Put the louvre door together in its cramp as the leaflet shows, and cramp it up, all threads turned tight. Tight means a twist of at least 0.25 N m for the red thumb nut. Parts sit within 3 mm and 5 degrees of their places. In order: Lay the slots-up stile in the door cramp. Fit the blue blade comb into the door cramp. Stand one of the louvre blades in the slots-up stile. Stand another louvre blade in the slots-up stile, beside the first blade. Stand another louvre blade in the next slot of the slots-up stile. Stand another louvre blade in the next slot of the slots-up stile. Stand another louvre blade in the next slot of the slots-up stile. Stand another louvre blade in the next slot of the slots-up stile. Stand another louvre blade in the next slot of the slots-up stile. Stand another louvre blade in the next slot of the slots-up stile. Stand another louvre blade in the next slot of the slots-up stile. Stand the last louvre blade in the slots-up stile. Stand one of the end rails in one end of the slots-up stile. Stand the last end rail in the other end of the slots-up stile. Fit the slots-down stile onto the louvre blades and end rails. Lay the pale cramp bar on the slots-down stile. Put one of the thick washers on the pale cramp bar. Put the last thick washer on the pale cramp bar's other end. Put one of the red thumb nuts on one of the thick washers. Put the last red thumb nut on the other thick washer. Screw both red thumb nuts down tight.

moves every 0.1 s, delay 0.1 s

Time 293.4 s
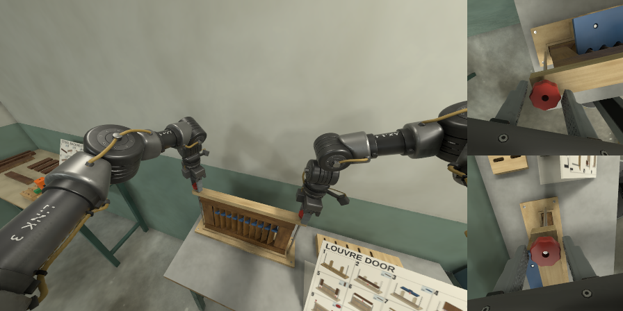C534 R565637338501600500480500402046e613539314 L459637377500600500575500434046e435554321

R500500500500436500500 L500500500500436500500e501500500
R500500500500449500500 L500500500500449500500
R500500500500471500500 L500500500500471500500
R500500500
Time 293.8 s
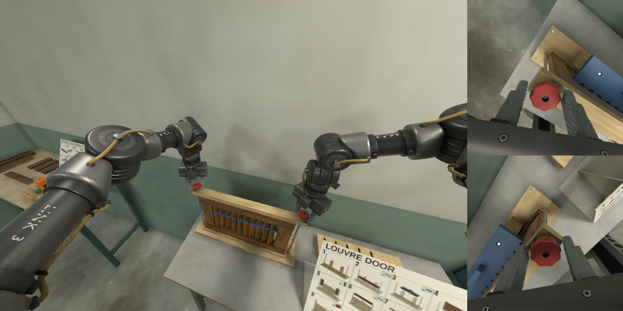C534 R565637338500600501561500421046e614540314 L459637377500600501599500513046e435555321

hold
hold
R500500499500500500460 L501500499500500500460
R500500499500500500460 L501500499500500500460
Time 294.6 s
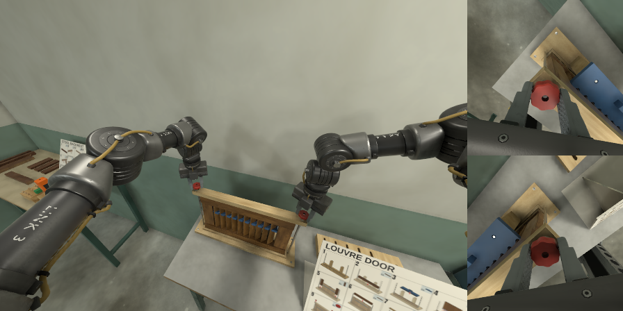C534 R565637338500600501564500423033e614540314 L459637377500600500599500517033e436555321

R500500500500504500500 L500500500500504500500
R500500500500524500500 L500500500500524500500
R500500500500546500500 L500500500500546500500e497489499
R500500500500560500500 L500500500500560500500
R500500500500563500500e500502500 L500500500500563500500
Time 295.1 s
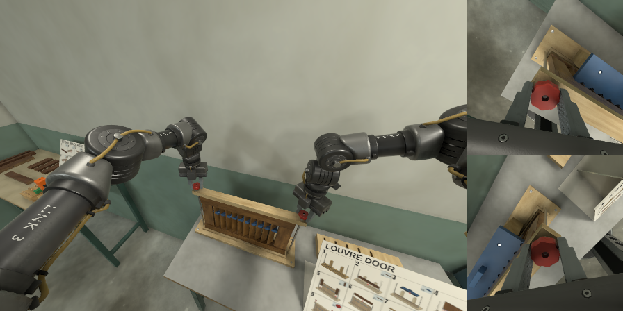C534 R566637338500600501540500408033e614541314 L459637377500600500599500489033e435553321

R499500500500563500500 L500500500500563500500
R499500500500564500500 L500500500500564500500e501495499
R499500500500564500500 L500500500500564500500e501500500
R499500500500564500500 L500500500500564500500e501504501
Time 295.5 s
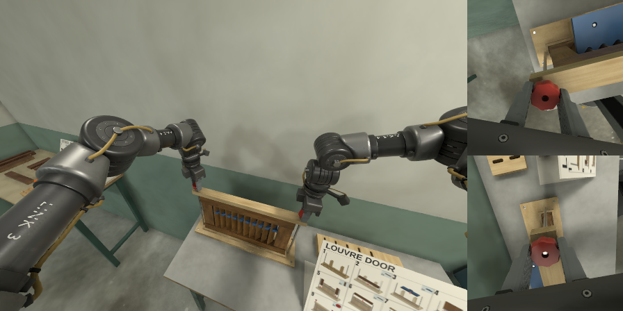C534 R565637338501600500458501409033e615542314 L459637377500600500558500419033e435549320

R499500500500564500500 L500500500500564500500
R499500501500564500500 L500500500500564500500e501500500
R499500501500564500500 L500500500500564500500e501501500
R499500501500563500500 L500500500500563500500e501502500
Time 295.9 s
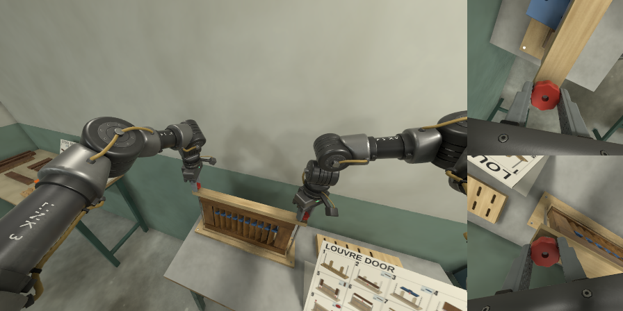C534 R565638338500600500404500472033e615544314 L459638377501600500477500403033e435549320

R500500501501564500500 L500500500500564500500e501500500
R500500501501564500500 L500500500500564500500e501500500
R500500501501564500500 L500500500500564500500e500500500
R500500501501564500500 L500500500500564500500e500501500
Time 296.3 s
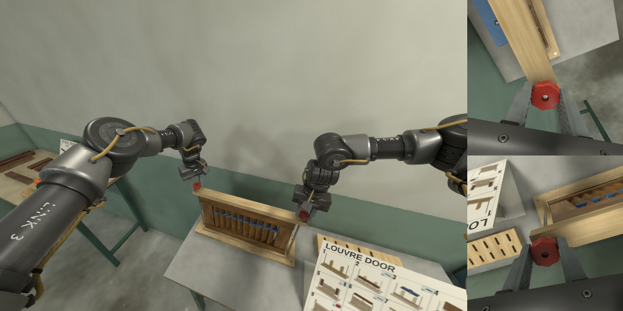C534 R565637338500600500415500553033e616546314 L459637377500600499412500453033e436550320

R500500501501564500500e498494500 L499500500500564500500e500500500
R500500501501564500500 L499500500500564500500e499500500
R500500501500564500500e499495500 L499500500500564500500e499500500
R500500501500564500500 L499500500500564500500e499500500
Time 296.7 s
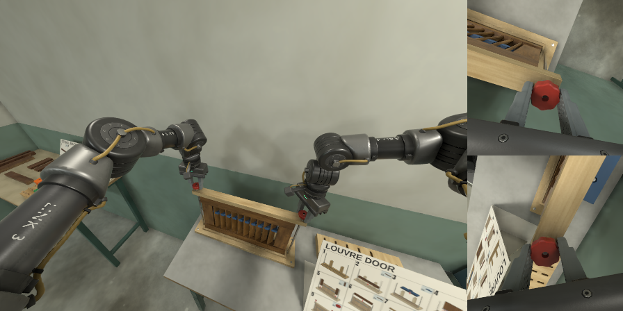C534 R565638338500600500483500599033e616545314 L459637377500600499406500535033e436550320

R500500501500564500500 L499500500500564500500e498500500
R500500501500564500500 L499500500500564500500e498500500
R500500501500564500500 L499500500500564500500e498499500
R500500501500564500500e499498500 L500500500500564500500
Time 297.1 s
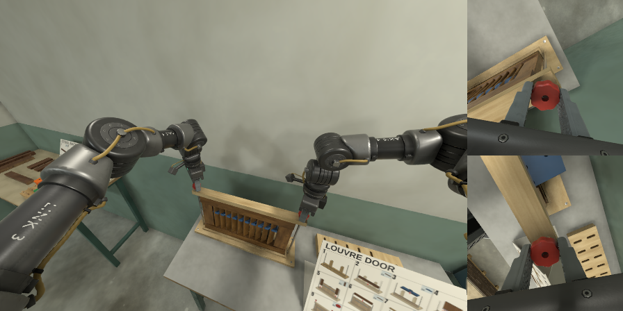C534 R565637338500600500562500578033e616546314 L459637377500600500464500593033e436550320

R500500500500564500500e498494500 L500500500500564500500
R500500500500560500500 L500500500500560500500
R500500500500540500500 L499500500500541500500
R500500500500518500500
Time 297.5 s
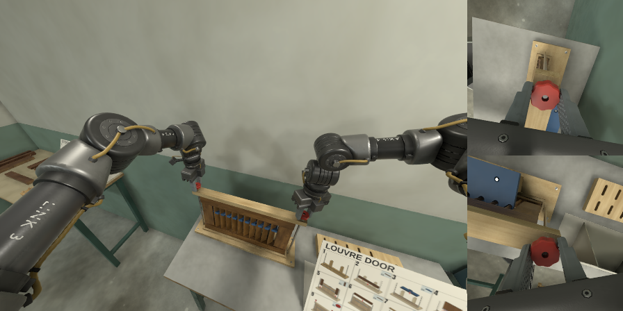C534 R565638338500600500600500506033e616545314 L459638377500600500545500589033e437546320

hold
hold
hold
R500500500500500500513 L499500501500500500513
hold
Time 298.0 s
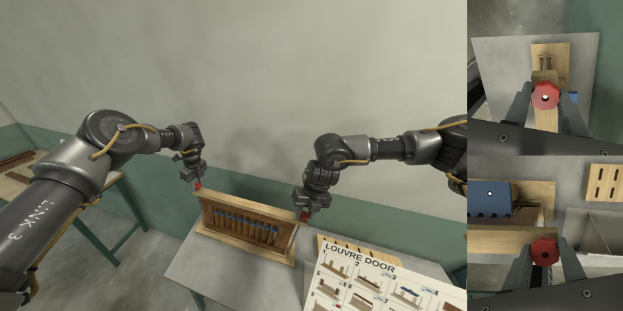C534 R565638338500600501600500490033e616546314 L459638377500600500559500581033e437545320

L500500500
hold
R500500500500488500500 L500500499500487500500
R500500500500465500500e498495500 L500499500500465500500
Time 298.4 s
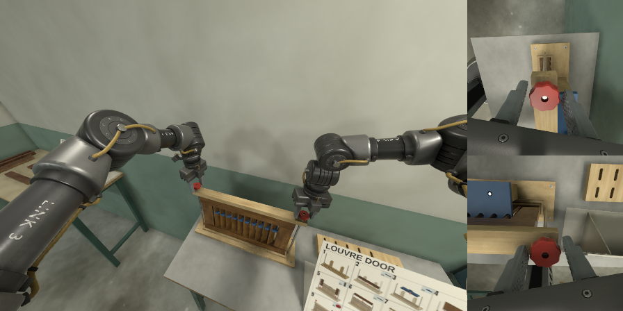C534 R565638338500600500600500490046e616546314 L459638377500600500559500581046e437545320

R500500500500446500500 L500500500500446500500
R499499500500437500500 L500500500500438500500
R499499500500437500500 L499500500500437500500
R499500499500436499500e497495501 L499500500500436500500
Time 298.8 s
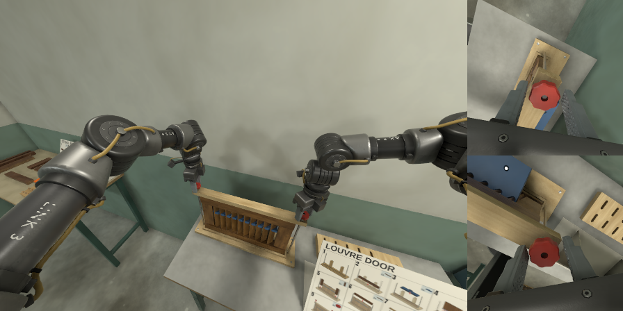C534 R565638338500600500588500548046e616544314 L459638377500600500503500600046e436549320

R500500499500436499500 L500500499500436500500
R500500499500436500500e497493500 L500500499500436500500e501509501
R500499500500436500500 L500500499500437500500e501503500
R500500500500436500500 L500500500500437500500e500500500
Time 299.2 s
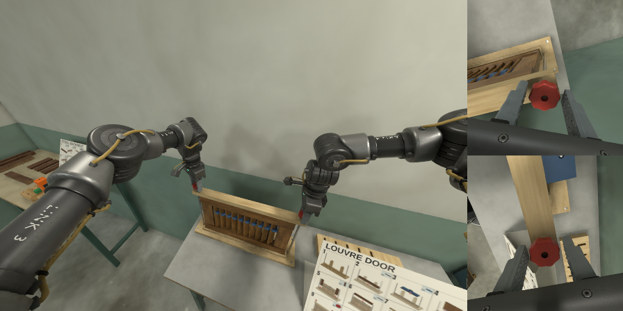C534 R565638338500600500523500597046e615542314 L459638377500600500427500568046e436554321

R500500499500436500500 L500500500500436500500e500500500
R500500500500437500500 L500499500500436500500e499499500
R500500500500437500500 L500500500500437500500
R500500500500436500500 L500500499500437500500e498501500
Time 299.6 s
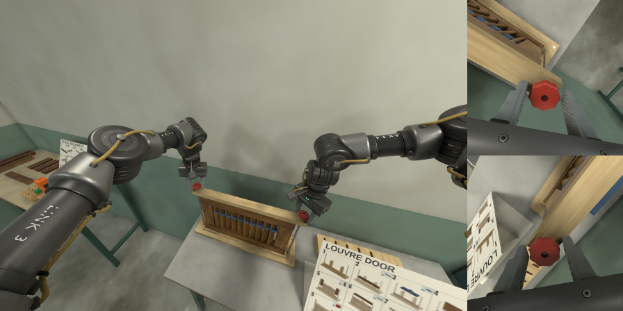C534 R565638338500600500434500575046e614540314 L459638377500600500402500481046e436554321

R500499499500436500500 L499500499500436500500e497500500
R500499500500436500500e501503500 L499500499500436500500e499497500
R500499500500437500500 L500500499500436500500e501498499
R500500500500436500500 L500499500500436500500e499499500
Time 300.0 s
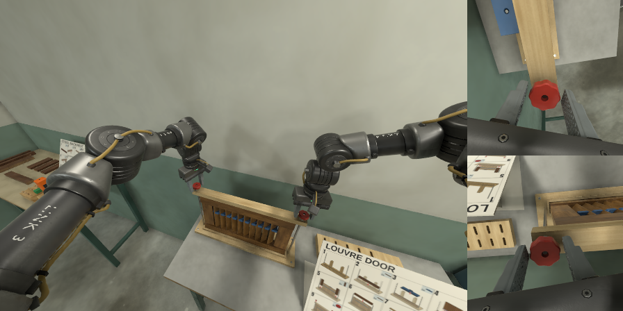C534 R565637338500600500401500511046e614539314 L458638377500600500440500420046e435554321

R501501499500436500500 L501499500500437500500e499499500
R500500500500436500500 L500499500500436500500e500499500
R499500500500436500500 L500501499500436500500e500500500
R499499500500436500500e503505500 L500500499500436500500e499501500
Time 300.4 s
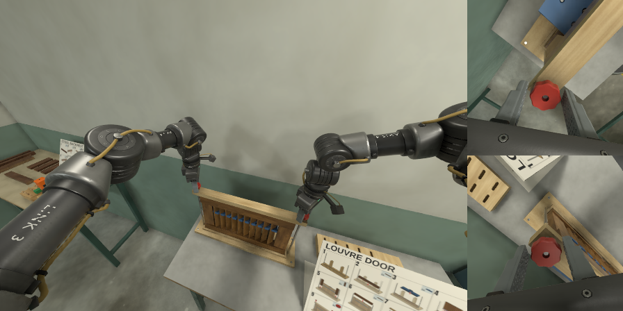C534 R565638338500600500426500433046e613539314 L459637377500600500520500402046e435554321

R500500500500436500500 L500500499500436500500e500501500
R501500500500436500500 L500500500500436500500e500500500
R501500500500436500500 L500500500500436500500e500500500
R500500499500436500500 L500500500500436499500e499501500
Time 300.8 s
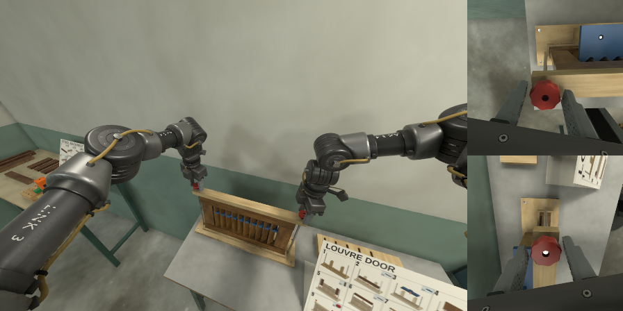C534 R565637338500600501501501400046e614540314 L459637377500600500587500451046e435554321

R499499500500449500500 L500499500500449499500
R499499500500472500500 L499500500500472500500
hold
L500500500500499500500
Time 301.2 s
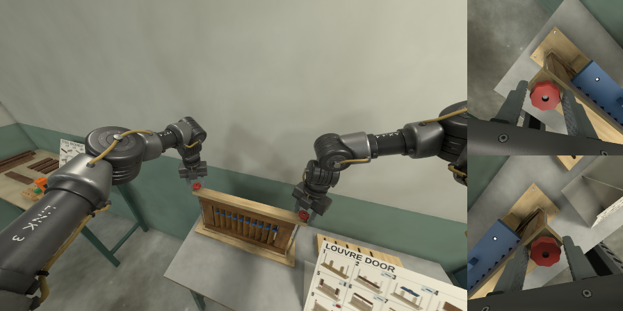C534 R565637338500600501563500422046e613539314 L459638377500600500599500515046e435555321

hold
R500500500500500500460 L500500500500500500460
R500500499500500500460 L500500500500500500460
R500500499500500500460 L500500499500500500460
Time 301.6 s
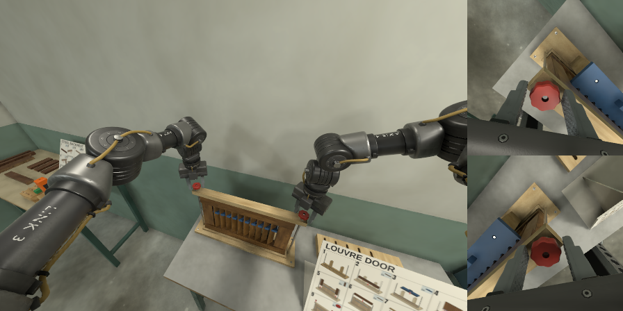C534 R565638338500600501564500423046e613539314 L459638377500600500599500516046e435555321

R500500500500500500464
L500500500500500500466
hold
R500500500500504500500 L500500500500504500500e498496500
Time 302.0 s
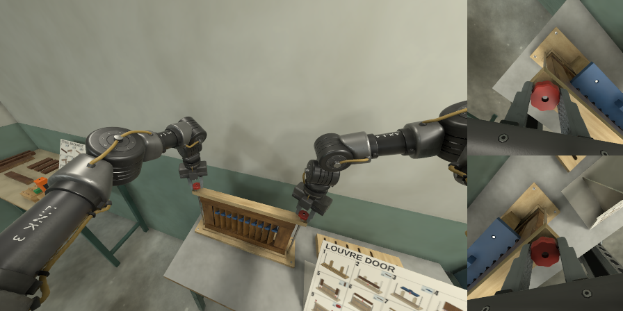C534 R565638338500600500564500423033e613539314 L459638377500600500599500516034e436555321

R500500500500524500500 L500500500500524500500e499491499
R500500500500546500500 L500500500500546500500
R500500500500560500500 L500500500500559500500
R499500500500563500500 L500500499500563500500
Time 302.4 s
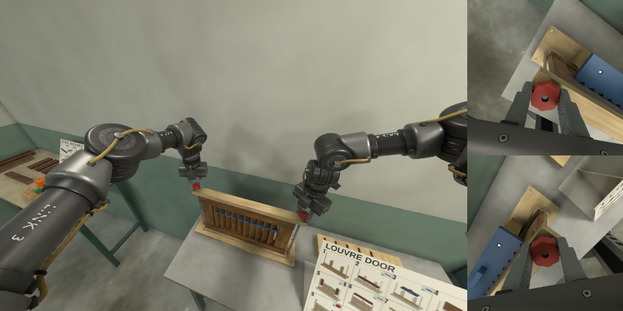C534 R566637338500600500540500408033e614539314 L459638377500600500599500488033e435553321

R499500500500564500500e501504501 L500500499500564500500e499491498
R499500500500563500500 L500500499500564500500e499499500
R499500500500564500500 L500500499500564500500
R499500500500564500500 L499500500500563500500e500500500
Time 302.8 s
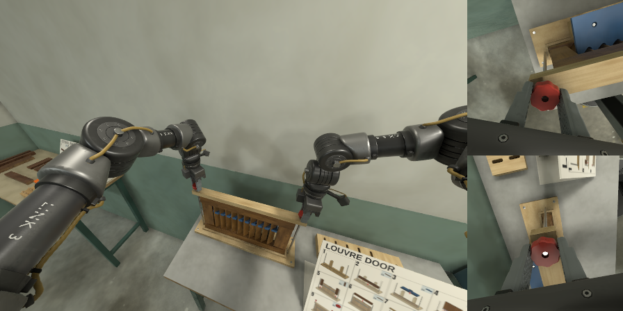C534 R565638338500600500458500409033e614541314 L459638377500600500557500418033e435550320

R499500501500564500500 L499500500500563500500e500501500
R499500501500564500500 L499500500500563500500e500501500
R499500501500564500500 L499500500500564500500e500500500
R499500501500564500500 L499500500500564500500e500500500
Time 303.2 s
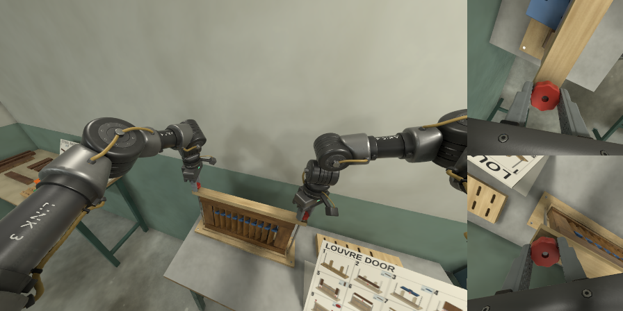C534 R565637338500600500404500471033e615543314 L459638377500600500477500403033e435550321

R500500501500564500500 L499500500500564500500e500500500
R500500501500564500500 L499500500500564500500e500500500
R500500501500564500500 L499500500500564500500e500500500
R500500501500564500500 L499500500500563500500e501500500
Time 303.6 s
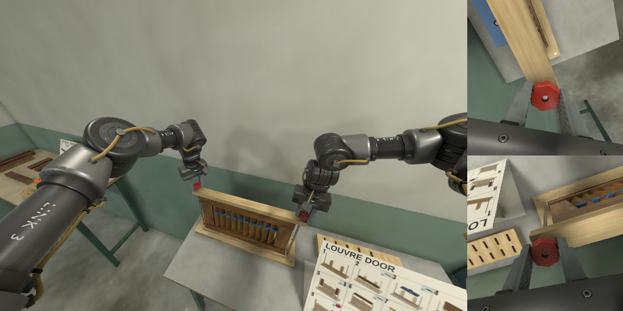C534 R565638338500600500421500561033e616545314 L459638377500600499407500463033e436550320

R500500501500564500500 L499500500500563500500e501500500
R500500501500564500500e500500500 L499500500500564500500e500500500
R500500501500564500500e498493500 L499500500500564500500e499501500
R500500501500564500500 L499500500500564500500e499500500
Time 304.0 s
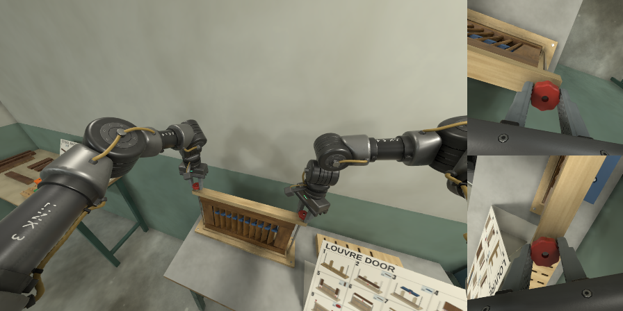C534 R565638338500600500483500599033e616546314 L459638377500600500406500535033e436550320

R500500501500564500500 L500500500500564500500e499499500
R501500501500564500500 L500500500500564500500e499500500
R501500501500563500500 L500500500500563500500e499500500
R501500501500564500500 L500500500500563500500
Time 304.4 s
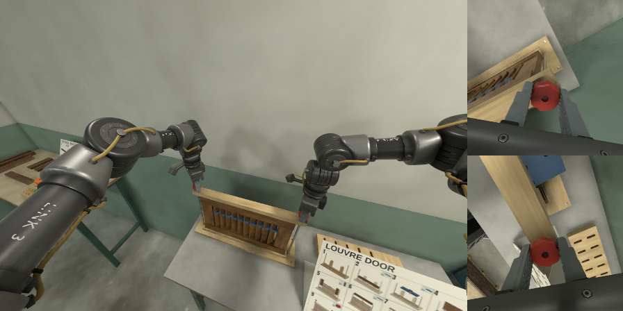C534 R565638338500600500562500578033e616546314 L459638377500600500464500593033e436550320

R500500500500564500500e501503500 L500500500500564500500
R500500500500560500500 L500500500500561500500
R500500500500540500500 L500500500500541500500
R500500500500519500500
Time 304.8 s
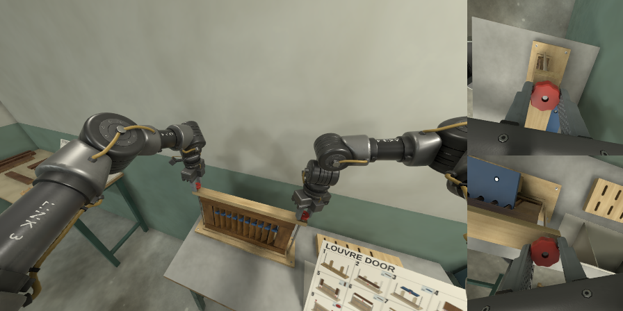C534 R565638338500600500600500507033e616547314 L459638377500600500544500590033e436546320

hold
hold
hold
R500500500500500500513 L500500500500500500513
hold
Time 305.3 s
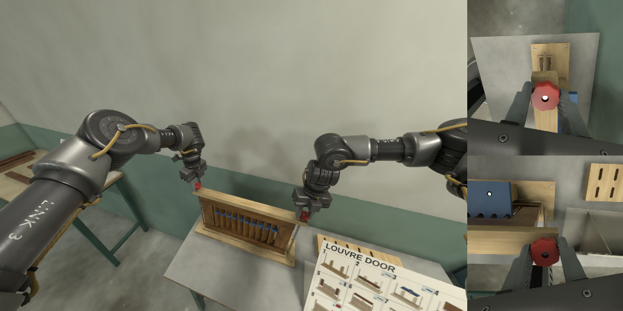C534 R565638338500600500600500490033e617548314 L459638377500600500558500581033e437545320

hold
hold
hold
hold
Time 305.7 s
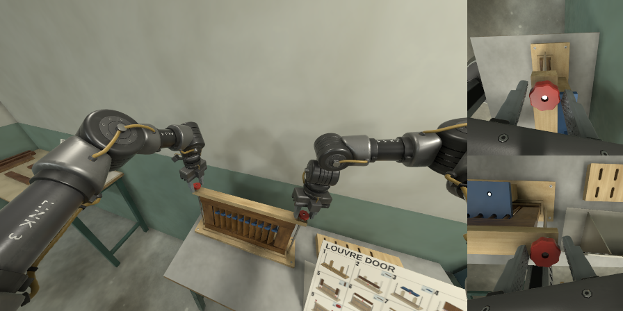C534 R565638338500600500600500490046e617548314 L459638377500600500558500581046e437545320

R500500500500487500500 L499500500500487500500
R500500500500465500500 L500500500500465500500
R500500500500446500500e498495500 L500500500500446500500
R499500500500438500500 L500500500500438500500
R499499500500436500500 L499500500500436500500
